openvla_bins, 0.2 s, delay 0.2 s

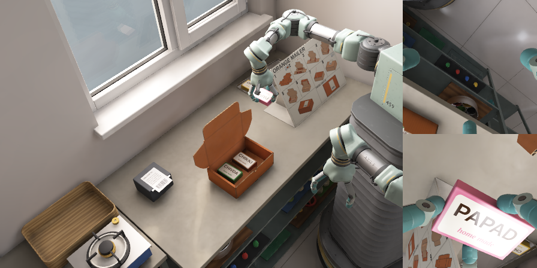R 274 -162 1644, 28 61 74, -66 -44 61, 61, tips 0 -37 146, 34 20 146, -34 19 146. L 438 183 1266, 13 70 70, 42 60 -68, 113, tips 0 65 147, 56 -32 146, -56 -32 146. Base. Camera 1291, -13 -70 -70

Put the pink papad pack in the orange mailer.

128 159 110 126 125 130 84 128 128 128 128 128 128 129 129 127 128 128 128 128 128 128 203 128 128 128 128 128 128 128 128 128 128 128 128
